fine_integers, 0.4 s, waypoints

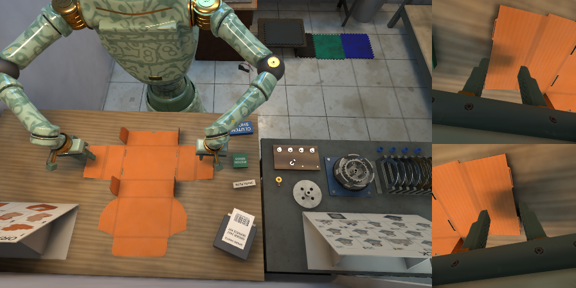R 530 -236 44, 0 17 -99, 1 -99 -17, 45. L 526 244 44, 0 -17 -99, 1 -99 17, 45. Base. Camera 893 291 984, -41 -2 -91, -1 100 -1
53010,-23562,4399,-29687,-92,31,4469,52634,24417,4386,29720,155,-32,4469,0,0,0

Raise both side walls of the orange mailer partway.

53054,-22383,2689,-29643,-101,-72,4469,52604,23140,2747,29682,150,-23,4469,-6,-3,0
